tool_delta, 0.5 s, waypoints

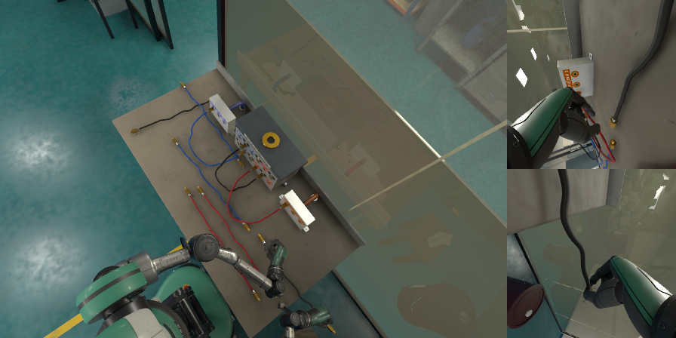R 424 1311 -173, 58 59 -56, 70 0 71, 0, tips 15 36 125, 16 57 126, 7 44 64, -10 43 57, -22 42 52. L 188 1293 147, -47 58 66, -82 0 -58, 6, tips 15 -31 124, 15 -62 125, 7 -44 74, -10 -40 66, -21 -39 59. Base. Camera 1354, 8 93 36, 100 -9 0

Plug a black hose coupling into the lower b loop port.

R500500500t500509498i501490497m500500500r500500500l500500500 L531506538510501508501t500500500i500500500m500500500r500500500l499500500 B500500500
